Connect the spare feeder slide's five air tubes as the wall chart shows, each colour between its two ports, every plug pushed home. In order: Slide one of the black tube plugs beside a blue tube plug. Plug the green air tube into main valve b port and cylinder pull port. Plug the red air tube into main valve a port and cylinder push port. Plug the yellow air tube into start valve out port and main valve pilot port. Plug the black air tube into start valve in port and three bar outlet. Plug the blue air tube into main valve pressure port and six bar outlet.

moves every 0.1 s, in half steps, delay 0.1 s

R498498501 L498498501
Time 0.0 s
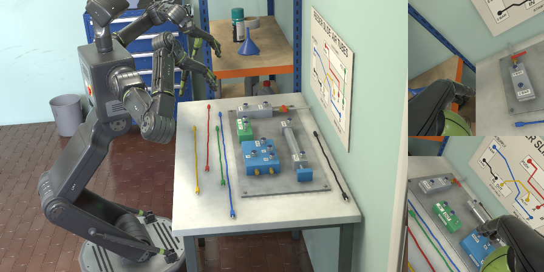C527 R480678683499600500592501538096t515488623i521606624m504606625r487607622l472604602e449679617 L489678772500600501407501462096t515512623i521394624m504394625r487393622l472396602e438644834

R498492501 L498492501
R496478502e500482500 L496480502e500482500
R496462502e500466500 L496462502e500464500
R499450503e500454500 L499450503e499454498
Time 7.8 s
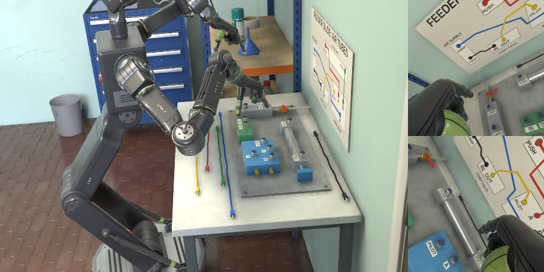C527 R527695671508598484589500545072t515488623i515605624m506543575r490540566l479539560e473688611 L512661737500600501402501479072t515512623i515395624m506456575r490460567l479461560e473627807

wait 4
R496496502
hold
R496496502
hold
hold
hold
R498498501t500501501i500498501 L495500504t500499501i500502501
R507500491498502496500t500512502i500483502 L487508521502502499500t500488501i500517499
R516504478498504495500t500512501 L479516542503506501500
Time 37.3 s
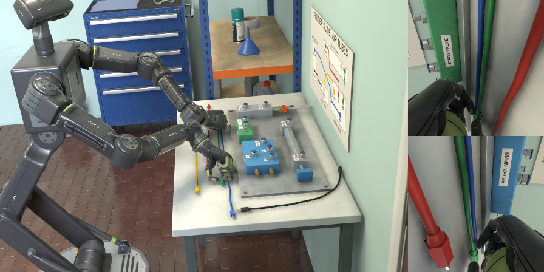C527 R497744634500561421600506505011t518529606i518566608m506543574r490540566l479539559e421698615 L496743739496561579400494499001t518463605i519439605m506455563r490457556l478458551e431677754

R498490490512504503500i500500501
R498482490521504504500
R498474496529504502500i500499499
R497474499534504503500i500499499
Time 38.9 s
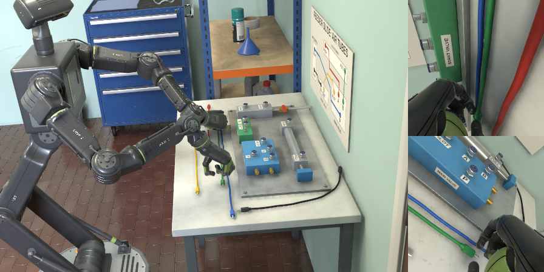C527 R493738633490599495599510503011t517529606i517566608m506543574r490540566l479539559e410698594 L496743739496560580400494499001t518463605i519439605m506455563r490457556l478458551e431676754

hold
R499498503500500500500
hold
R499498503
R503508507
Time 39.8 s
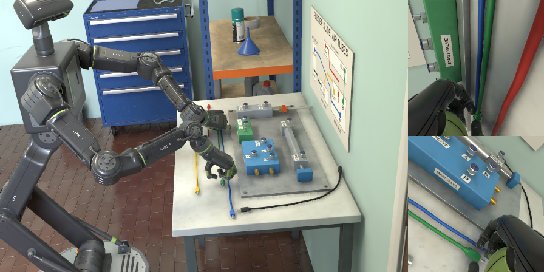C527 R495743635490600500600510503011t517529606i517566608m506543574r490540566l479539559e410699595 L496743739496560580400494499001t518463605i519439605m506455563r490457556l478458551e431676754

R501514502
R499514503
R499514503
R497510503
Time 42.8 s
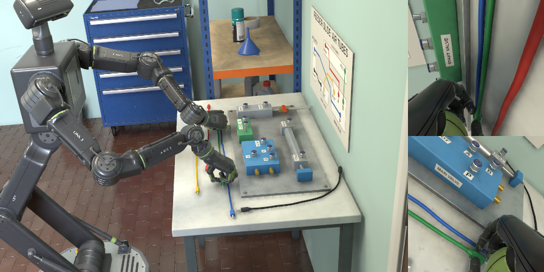C527 R496746635492600500600508502002t518535605i518560606m506543571r490540563l479539556e409701596 L496743739496560580400494499001t518463605i519439605m506455563r490457556l478458551e431677754

Rm500500497r500500497l501501498
Rm500500497r500500497l500500498
Rm500500497l500500498
Rm500500497r500501497l500500498
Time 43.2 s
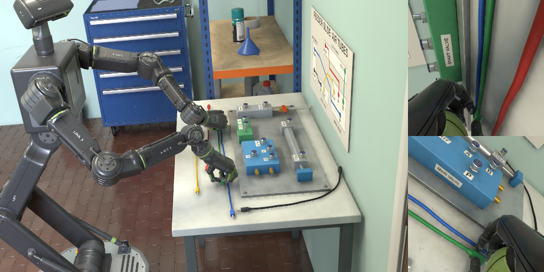C527 R496746635492600500600508502002t518535605i518560606m507543567r490540560l479540554e409701596 L496743739496560580400494499001t518463605i519439605m506455563r490457556l478458551e431677754

hold
R495502502496500502500m500501498l500501499
R495502504487498501500m500501498r500501499l500501499
R495500504478498501500
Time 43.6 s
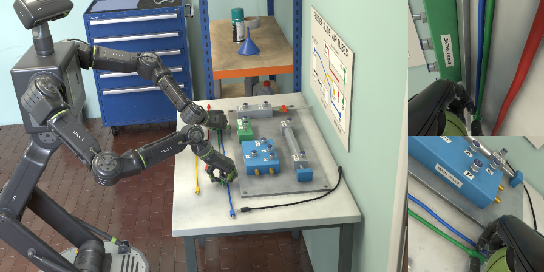C527 R496746635492600498600508502002t518535606i518560606m507544564r490541557l479541552e409701596 L496743739496560580400494499001t518463605i519439605m506455563r490457556l478458551e431677754

R495500504472498501500
R495500504468498501500i501495499m500501499r499501499
R495500504463496501500
R495500504461496500500
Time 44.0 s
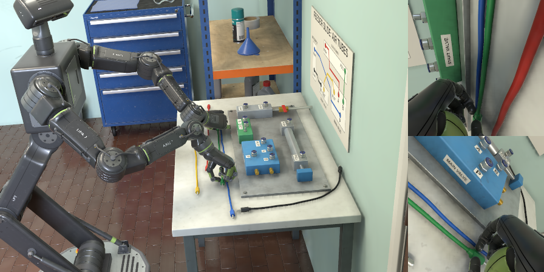C527 R496746634492597478600508502002t518535605i518560607m506545563r490542556l478542551e412700599 L496743739496560580400494499001t518463605i519439605m506455563r490457556l478458551e431676754

R495502504461498500500
R496502502462498499500
R496502502462498499500
R496504502461498500500
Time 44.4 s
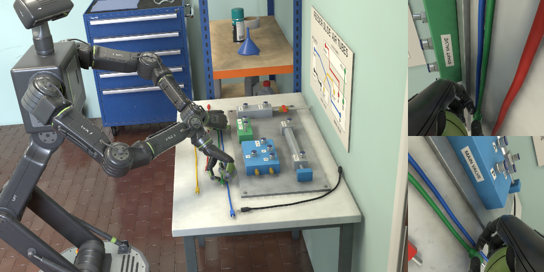C527 R496745634495588452600508502002t518536605i519560607m506545562r490542556l478542551e416699605 L496743739496561579400494499001t518463605i519439605m506455563r490457556l478458551e431676754

R496504500461498500500
R495504498462498499500
R495504498465498500500
R495504498470498500500e512496523
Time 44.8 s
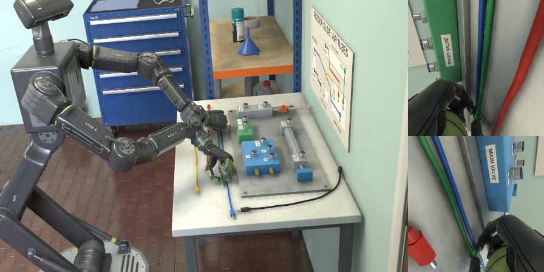C527 R497745634497572430600507503002t518535605i519560606m506545562r490542556l478542551e420699612 L496743739496561579400494499001t518463605i519439605m506455563r490457556l478458551e431676754

R496504495476498500500
R496504495483500501500
hold
R495504493
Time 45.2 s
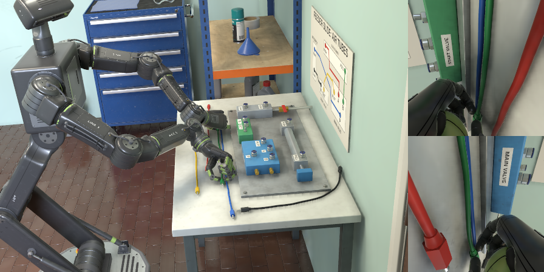C527 R497744634498561421600507503002t518535605i519559606m506545562r490542556l478542551e422698616 L496743739496561579400494499001t518463605i519439605m506455563r490457556l478458551e431677754

hold
hold
R498498501500500500500
hold
hold
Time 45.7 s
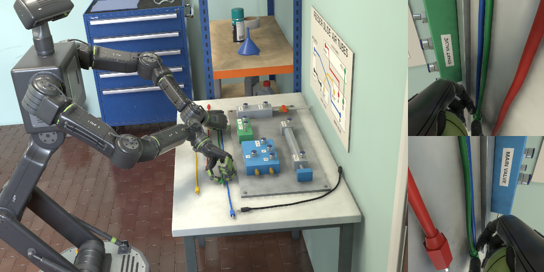C527 R497744634499561421600506503002t518535605i519559607m506545562r490542556l478542551e422698616 L496743739496561579400494499001t518463605i519439605m506455563r490457556l478458551e431677754

Ri501495498r500501499
R499498503500500500500
hold
hold
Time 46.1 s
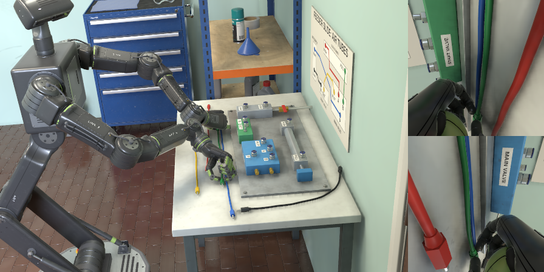C527 R497744634499561421600506503002t518535605i519559607m506545562r490543556l478542551e422698616 L496743739496560580400494499001t518463605i519439605m506455563r490457556l478458551e431677754

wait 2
Rt500505498m500499501r500500501
Rt500501499i499499499m500499505r500498502l500500502
Rt500495500i499504500m500499506r500499505l500499503
R498498501t500493502i499506501m500499508r500499506l501498507
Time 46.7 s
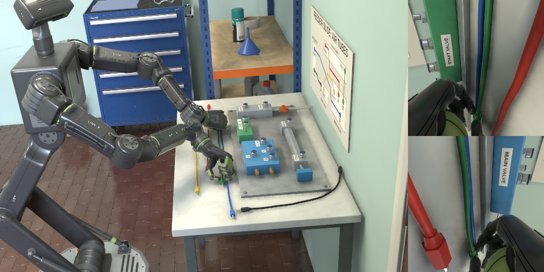C527 R497744634499561421600506503002t517535605i518559607m507544566r490542557l478541552e422698616 L496743739496560580400494499001t518463605i519439605m506455563r490457556l478458551e431677754

Rt500493502i499507501m500499507r500499504
Rt500497501i499505501m500500505r500500502
Rr500500502l500500502
Rt500500499i500502500r500500502
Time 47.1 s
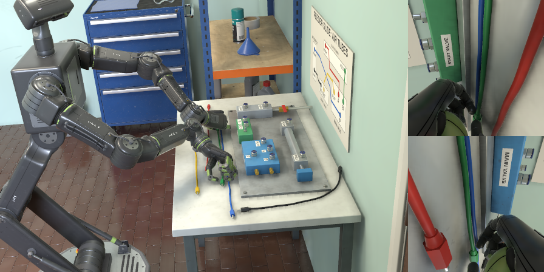C527 R497744634499561421600506503012t517528607i517566608m507544574r490541563l479540559e422698616 L496743739496560580400494499001t518463605i519439605m506455563r490457556l478458551e431677754

Rr500500502
Rr500500502
Ri500500501
Rr500499501
R497496499503500501500
R498492495507502501500i500499500
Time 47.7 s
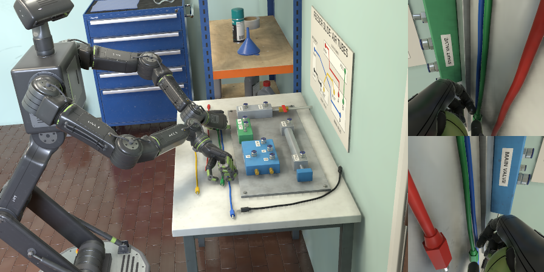C527 R497744634499561421600506503013t517528606i518567608m507544574r490541566l479540559e422698616 L496743739496560580400494499001t518463605i519439605m506455563r490457556l478458551e431677754

R496484491516504502500
R498476495527504501500
R497474499533504501500
R496480500536504502500
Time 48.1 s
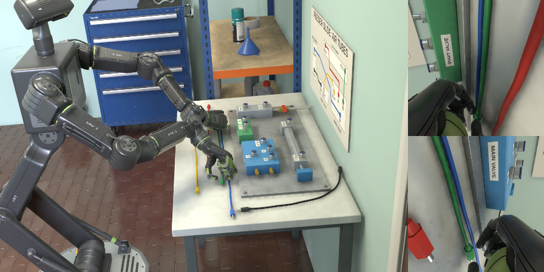C527 R496742633496570429600507502012t517528606i518566608m507544574r490540566l479540559e421697611 L496743739496560580400494499001t518463605i519439605m506455563r490457556l478458551e431677754

R495486498536502502500i500499500
R495490498536502502500
R495492498536504502500
R494492501536504502500
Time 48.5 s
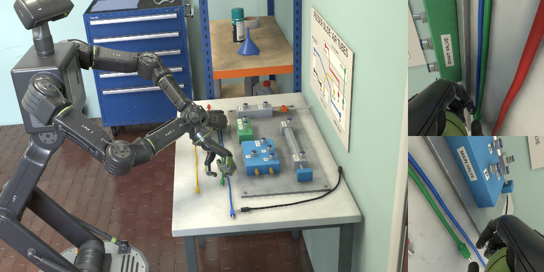C527 R495739633494587451600508502012t517528606i518566608m507544574r490540566l479540559e417697604 L496743739496560580400494499001t518463605i519439605m506455563r490457556l478458551e431677754

R493492499535504500500
R493492499535504500500e482500469
R495494498536504502500
R497494497531502502500
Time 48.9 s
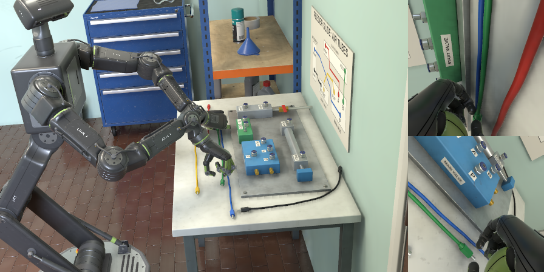C527 R494739633492597476600508501012t517528606i518565608m507544574r490540566l479540559e413698598 L496743739496560580400494499001t518463605i519439605m506455563r490457556l478458551e431677754

R495496498527502501500
R496496500520502500500
R496496502513502501500
hold
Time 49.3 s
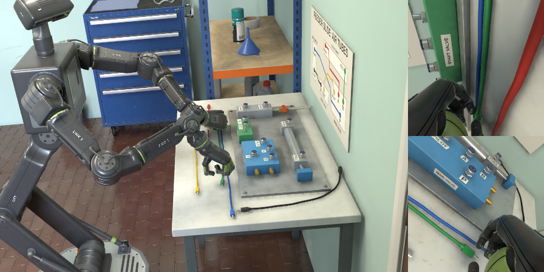C527 R493738633491600496600509502012t517528606i518565608m507544574r490540566l479540559e409699594 L496743739496560580400494499001t518463605i519439605m506455563r490457556l478458551e431677755

R498498501502500499500
hold
hold
hold
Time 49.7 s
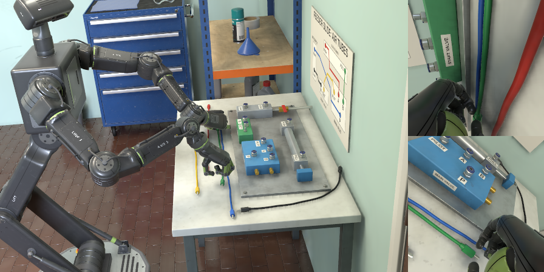C527 R493738633491600499600509501012t517528606i518565608m507544574r490540566l479540559e409699593 L496743739496560580400494499001t518463605i519439605m506455563r490457556l478458551e431677755

hold
R498496505
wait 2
R499498503
hold
R499500503
R504510505500502500500
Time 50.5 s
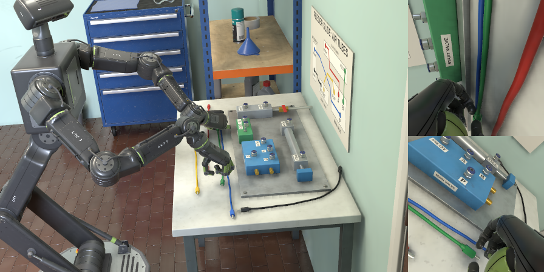C527 R493738634491600499600509502012t517528606i518565608m507544574r490540566l479540559e409699593 L496743739496560580400494499001t518463605i519439605m506455563r490457556l478458551e431677755

R509522507500506500500
R511524506500508500500
R509522507
R504518505500502500500
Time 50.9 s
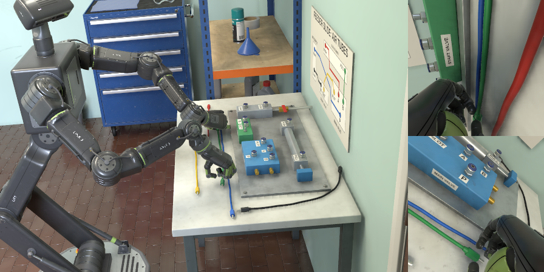C527 R495742635491600500600509498012t517528606i518565608m507544574r490540566l479540559e410701596 L496743739496560580400494499001t518463605i519439605m506455563r490457556l478458551e431677755

R501516502
R499514503
R497512503
R497510503
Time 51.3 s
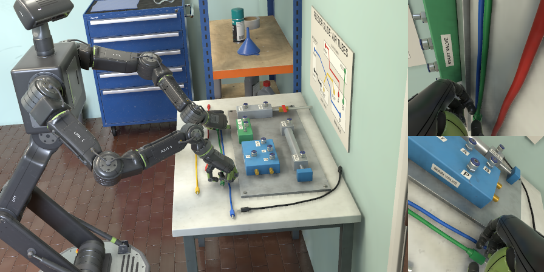C527 R496746635491600500600509497011t517528606i518565607m507544574r490540566l479540559e410702597 L496743739496560580400494499001t518463605i519439605m506455563r490457556l478458551e431677755

R495510502i500501501
R495510502501500502500
Ri500502502
R495508502i499502502
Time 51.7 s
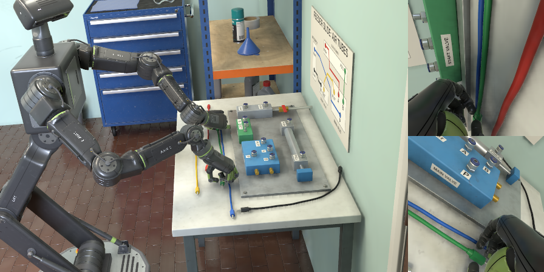C527 R496746635492600500600508497011t517528606i518564606m507544574r490540566l479540559e409702597 L496743739496560580400494499001t518463605i519439605m506455563r490457556l478458551e431677754

R495504504
R495502504i499503503
hold
hold
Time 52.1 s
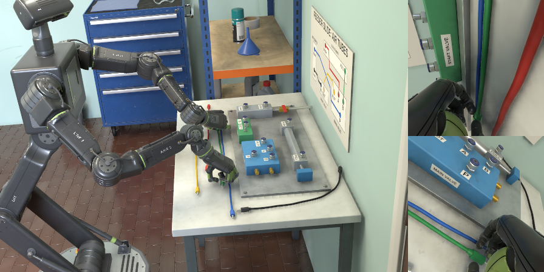C527 R496746635492600501600508497011t517528606i518565607m507544574r490540566l479540559e409702597 L496743739496560580400494499001t518463605i519439605m506455563r490457556l478458551e431677754

hold
Rt500505500i500496501
hold
Ri501495500
Rt500502500i501494500
R495502502
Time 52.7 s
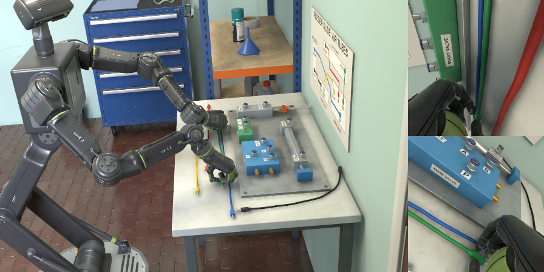C527 R496746635492600501600508497006t517533606i518562608m507544574r490540566l479540559e409702597 L496743739496560580400494499001t518463605i519439605m506455563r490457556l478458551e431677754

Rt500499500i501495500
Ri500498499
Rt500503499i500496498m500500499r500500499l500500499
Rt501505498i501495497m500500497r500500497l500500497
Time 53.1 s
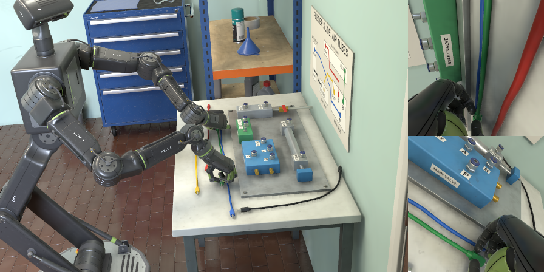C527 R496746635492600501600508497004t517532606i519558608m507544574r490540566l479540559e409702597 L496743739496560580400494499001t518463605i519439605m506455563r490457556l478458551e431677754

hold
Rt501506498i501494498m500500497r500500497l501501497
Rt501506497m500500497r500500497
Rm500500497r500500497l501501498
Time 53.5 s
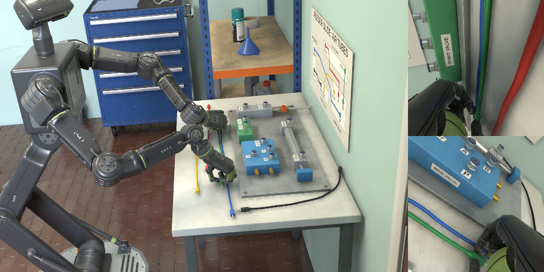C527 R496746635492600501600508497003t518533607i519557607m507544571r490540563l479540556e409702597 L496743739496560580400494499001t518463605i519439605m506455563r490457556l478458551e431677754

Rt500507497i501493497m500500497r500500497l500500498
hold
Rm500500497r500501497l500500498
R497502503496500502500
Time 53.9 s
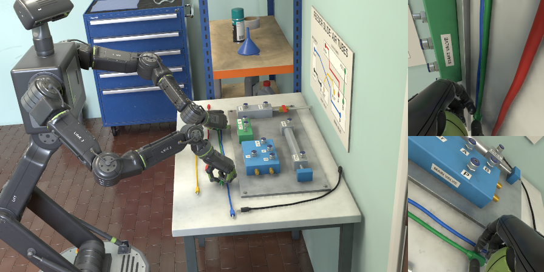C527 R496746635492600501600509497003t517533607i518557608m507544567r490540559l479540554e409702597 L496743739496560580400494499001t518463605i519439605m506455563r490457556l478458551e431677754

R497500503487500501500m500500497l500501498
R497500503479498503500
R495498504472498501500m500501498r500501499
R495498504468496501500
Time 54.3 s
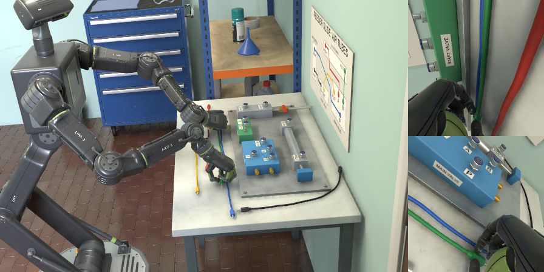C527 R496746635491599493600509497003t517533607i518557608m507544564r490541557l478541552e411701599 L496743739496560580400494499001t518463605i519439605m506455563r490457556l478458551e431677754

R497498503463496501500
R497498503461498502500r499501499
R497500503461498502500
R497500503463496501500
